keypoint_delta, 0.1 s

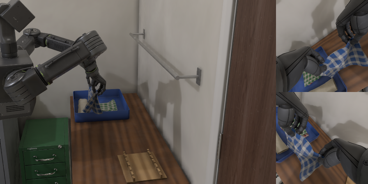R -204 567 1608, -25 97 5, 87 20 45, 2, tips 13 34 102, 17 48 104, 4 50 104, -10 46 102, -23 48 92. L -240 567 1715, -16 97 -19, -96 -20 -22, 3, tips 14 -33 102, 17 -47 104, 3 -50 105, -11 -45 102, -23 -47 92. Base. Camera 781, 1 33 94, 100 -2 0

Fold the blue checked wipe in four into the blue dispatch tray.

R482495507503500510497499502t501501500i500498500m500501500r500500500l500500500 L498496518496499508488498501t500497499i500501500m500500500r500499500l500500500 B500500500
